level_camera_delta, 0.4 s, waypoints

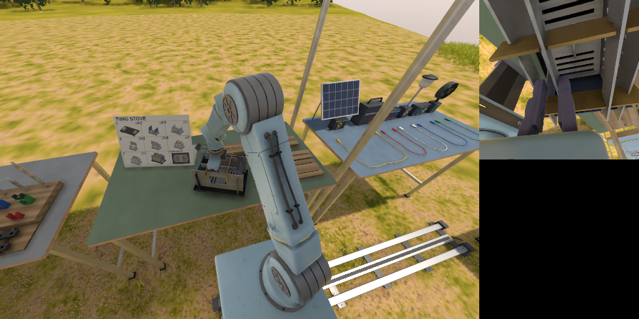R -101 564 502, -1 100 0, 16 0 99, 16. Base. Camera 742, 0 72 69, 100 0 0

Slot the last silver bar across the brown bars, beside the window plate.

R497465505500500500551 B500500500
